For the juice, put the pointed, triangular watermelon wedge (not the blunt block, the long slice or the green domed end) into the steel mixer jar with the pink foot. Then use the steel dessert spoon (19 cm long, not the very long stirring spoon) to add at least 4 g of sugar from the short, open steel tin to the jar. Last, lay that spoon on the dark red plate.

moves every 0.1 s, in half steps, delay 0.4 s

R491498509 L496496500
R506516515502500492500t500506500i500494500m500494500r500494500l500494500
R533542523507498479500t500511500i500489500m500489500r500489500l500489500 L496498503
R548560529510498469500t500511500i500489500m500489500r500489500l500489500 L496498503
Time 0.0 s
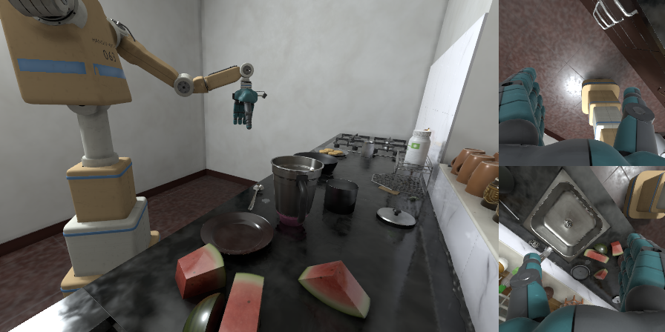C518 R453479271500600501479499598156t500404681i543593684m514593684r486593684l457593684e396429331 L498539566500600500522500402157t500597680i543407683m514407683r486407683l457407683e416493558

R557568534514502462500t500510499i500489500m500489500r500489500l500489500
R556570535515504460500t500509499i500489500m500489500r500489500l500489500
R556568540513504459500t500510499i500489499m500489499r500489499l500489499
R556566543513506457500t500510499i500490499m500490499r500490499l500490499
R558568548513508452500t500510500i500489500m500489500r500489500l500489500
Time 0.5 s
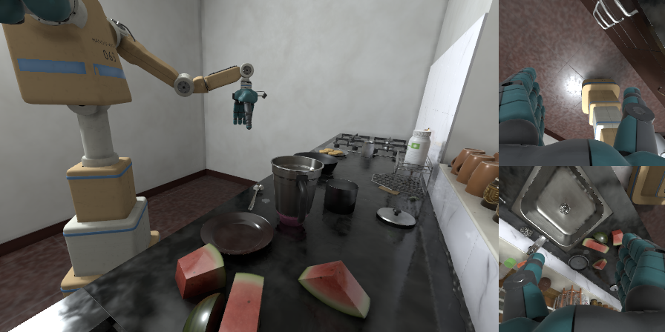C518 R462490275515599506478497597143t500414681i543582684m514582684r486582684l457582684e393429330 L498539566500600500522500402157t500597680i543407683m514407683r486407683l457407683e416493558

R560572553510512448500t500511500i500488500m500488500r500488500l500488500
R558572557507516447500t500511500i500488500m500488500r500488500l500488500
R555562558504518447500t500511500i500488500m500488500r500488500l500488500
R553554561501522448500t500511500i500488500m500488500r500488500l500488500
R551546565499528452500t500511500i500488500m500488500r500488500l500488500
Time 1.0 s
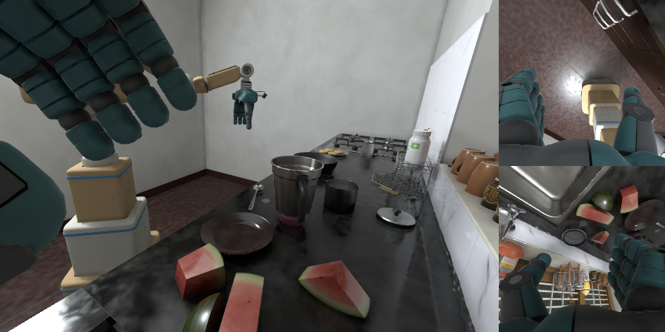C518 R481510285553584516482493598114t500427681i543566684m514566684r486566684l457566684e386431328 L498539566500600500521500402157t500597680i543407683m514407683r486407683l457407683e416492558

R548544566496532461500t500511500i500495500m500495500r500495500l500495500
R545536564497532473500t500511500i500495500m500495500r500495500l500495500
R533528557498526483500t500501500i500499500m500499500r500499500l500499500
R521522546498522495500t500507499i500494499m500494499r500494499l500494499
R514522537501518503500t500503500i500498500m500498500r500498500l500498500
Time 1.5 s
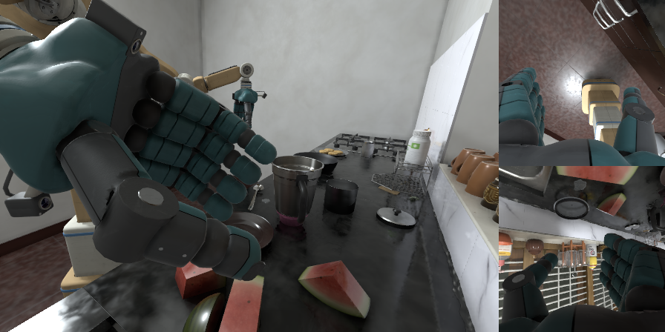C518 R499527299585552501501495600082t500441681i543549684m514549684r486549684l457549684e375448325 L498539566500600500521500402157t500597680i543407683m514407683r486407683l457407683e416493558

R518526542503518504500t500505500
R534538555501524510500t500504500i500499500m500499500r500499500l500499500
R551548569505530519500t500514498i500494499m500494499r500494499l500494499
R563552580510528528500t500502500i500501500m500501500r500501500l500501500
R566548580513524535500i500501500m500501500r500501500l500501500
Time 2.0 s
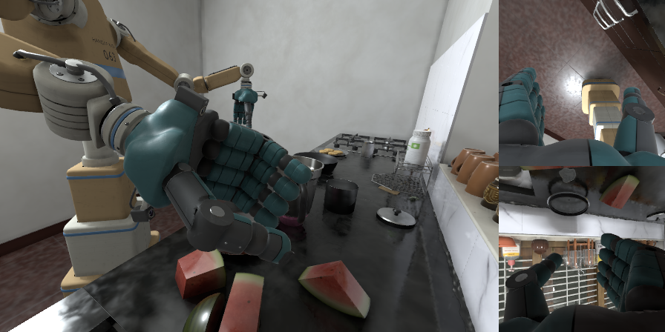C518 R509537311587545481524496597070t500449680i543544683m514544683r486544683l457544683e373473329 L498539566500600500522500402157t500597680i543407683m514407683r486407683l457407683e416493558

R559538571515520536500
R546528562513514530500t500498500
R527516542511508522500
R513506526507504513500
R503498511503502506500
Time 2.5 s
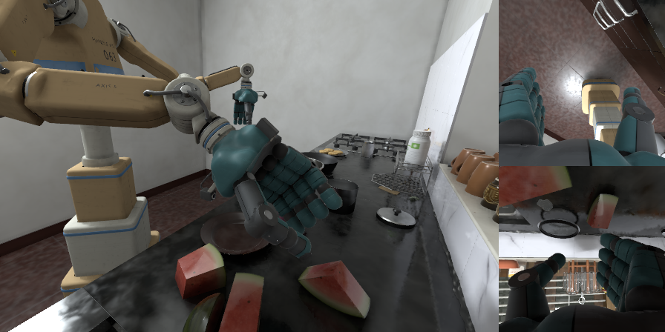C518 R525551330568565466547498588064t500454680i543543683m514543683r486543683l457543683e393498346 L498539566500600500521500402157t500597680i543407683m514407683r486407683l457407683e416493557

hold
hold
hold
hold
R496494503
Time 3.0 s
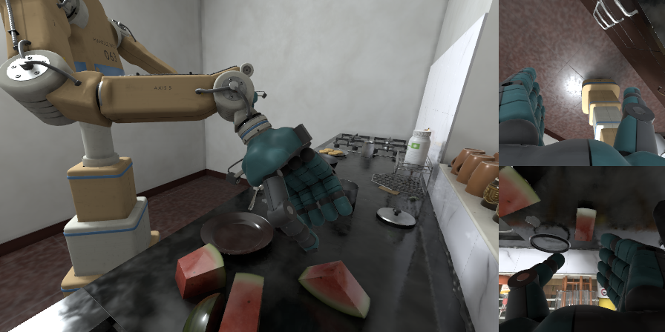C518 R530556338555577467552500586065t500453680i543544683m514544683r486544683l457544683e410502358 L497539566500600500522500402157t500597680i543407683m514407683r486407683l457407683e416493558

R495490502
R494490499
hold
hold
hold
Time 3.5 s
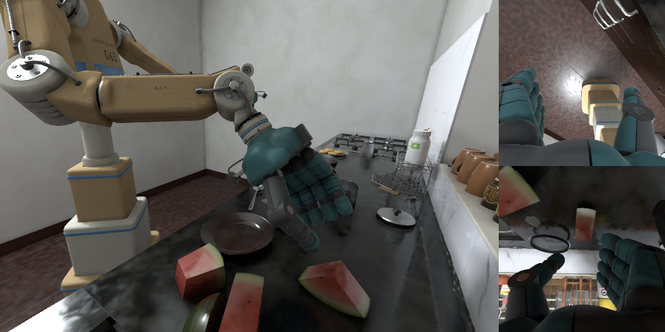C518 R531555338555577467552500586065t500453680i543544683m514544683r486544683l457544683e410502358 L498539566500600500522500402157t500597680i543407683m514407683r486407683l457407683e416493558

R500518504
R503542506
R508556502
R513552498
R510550494
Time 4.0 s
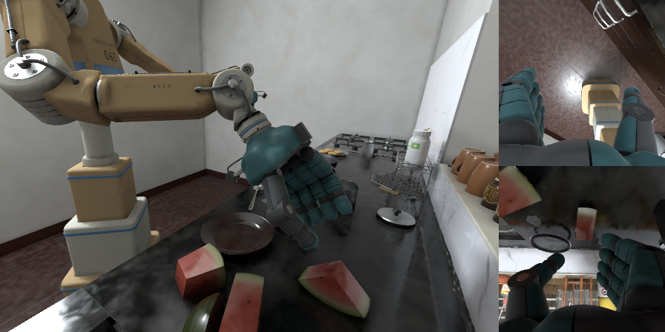C518 R530555338555577467552500586065t500453680i543544683m514544683r486544683l457544683e410501358 L498539566500600500521500402157t500597680i543407683m514407683r486407683l457407683e416493557

R510542494
R507534492
R505524496
R502516496
R501506498
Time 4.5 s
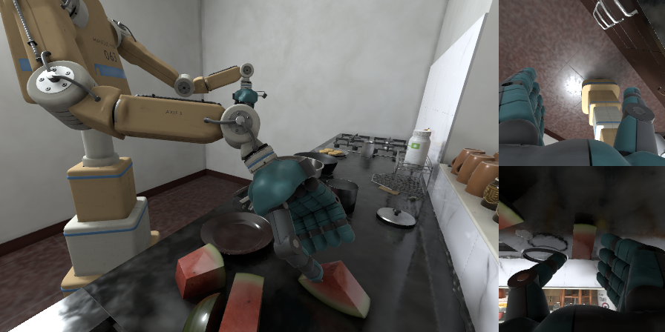C518 R534571337555577467552500586065t500453680i543544683m514544683r486544683l457544683e414505365 L498539566500600500521500402157t500597680i543407683m514407683r486407683l457407683e416493557

R497500501
R496496503
hold
hold
Rt500505500i500495500m500495500r500495500l500495500
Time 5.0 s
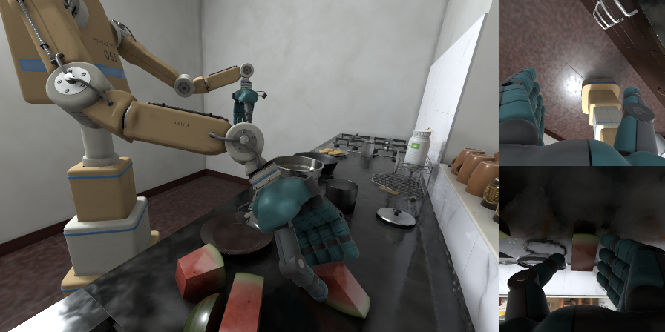C518 R536577336555577467551500586065t500453680i543544683m514544683r486544683l457544683e419505370 L498539566500600500521500402157t500597680i543407683m514407683r486407683l457407683e416493558

hold
hold
Rt500505500i500495500m500495500r500495500l500495500
Rt500505500
Rt500505500i500501500m500495500r500495500l500495500
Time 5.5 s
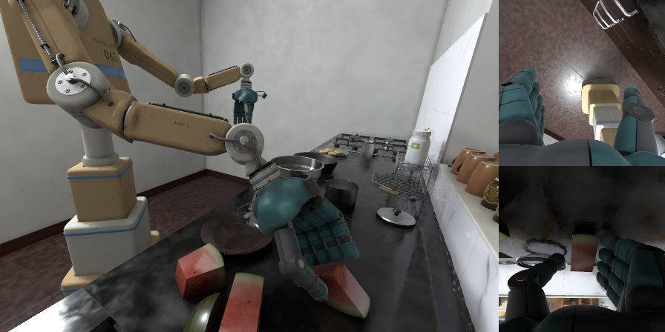C518 R536577336555577467551500586064t500453680i543543683m514543683r486543683l457543683e419505370 L498539566500600500522500402157t500597680i543407683m514407683r486407683l457407683e416493558

Rt500505500m500495500r500495500l500495500
Rt500505500
Rt500505500m500496500r500496500l500496500
Rt500505500m500496500r500496500l500496500
Rt500501500m500495500r500495500l500495500
